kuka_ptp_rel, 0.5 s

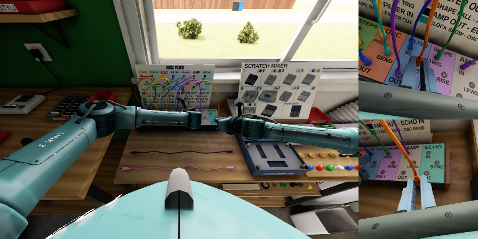R joints 71 58 -98 119 16 -48 77, 520 -188 132, 77 21 -61, 27 -96 0, 9. L joints 74 2 -103 76 23 -79 101, 594 -20 102, 78 16 -60, 18 -98 -1, 9. Torso joints 370. Base. Head 0 46. Camera 110 0 559, 70 0 -72, 0 -100 0

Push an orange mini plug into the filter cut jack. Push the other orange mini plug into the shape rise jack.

R: GRIP(0.0)
L: PTP_REL {A1 -0.35, A2 -0.16, A3 0.25, A4 -1.77, A5 -0.31, A6 1.53, A7 -0.39}
L: GRIP(0.4)
